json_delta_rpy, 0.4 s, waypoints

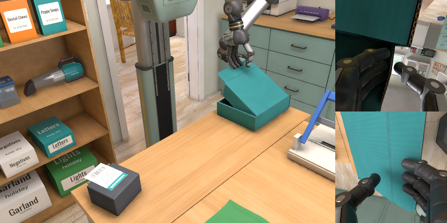R 505 14 201, 28 0 -96, -96 -2 -28, 34, tips 0 -27 145, 23 25 146, 0 25 147, -23 25 146. L 534 112 104, 96 -7 -29, 2 99 -15, 9, tips 0 14 143, 23 -11 145, 0 -14 146, -23 -15 146. Base. Camera 1220 -960 706, -67 52 -52, 64 76 -7

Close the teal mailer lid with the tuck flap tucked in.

{"right": {"position": {"x": 0.0, "y": -0.1, "z": -0.4}, "thumb": {"thumb_x": 0.0, "thumb_y": -0.2, "thumb_z": 0.0}, "index": {"index_x": 0.0, "index_y": 0.3, "index_z": 0.1}, "middle": {"middle_x": 0.0, "middle_y": 0.1, "middle_z": -0.5}, "ring": {"ring_x": 0.0, "ring_y": 1.6, "ring_z": 1.1}}, "left": {"position": {"x": -0.3, "y": 1.6, "z": -0.1}, "grip": 0.20, "thumb": {"thumb_x": 0.0, "thumb_y": 9.0, "thumb_z": 2.0}, "index": {"index_x": 0.0, "index_y": -9.0, "index_z": 2.0}, "middle": {"middle_x": 0.0, "middle_y": -6.6, "middle_z": 0.8}, "ring": {"ring_x": 0.0, "ring_y": -5.6, "ring_z": 1.0}}, "base": {"forward": -0.1, "left": 0.0, "turn_left": 0.0}}
